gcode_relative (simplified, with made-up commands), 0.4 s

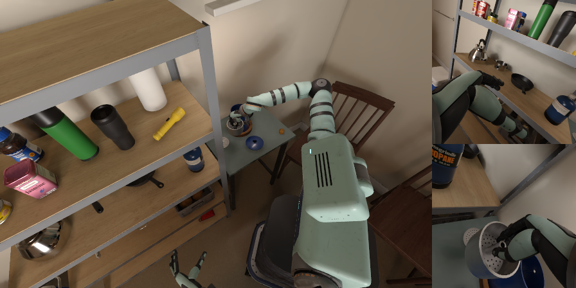R 464 -429 212, -1 0 -100, 98 -19 -1, 9, tips 13 29 105, 18 51 105, 3 50 105. L 417 238 312, 27 -88 -39, -95 -31 2, 81, tips 13 10 103, 18 -89 104, 3 -89 105. Base. Camera 243 260 1023, 28 -53 -80, -93 -34 -10

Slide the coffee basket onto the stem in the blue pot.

T1 G91 G1 X14.5 Y-92.5 Z12.8 A0.0 B0.1 C-9.6 S0.0
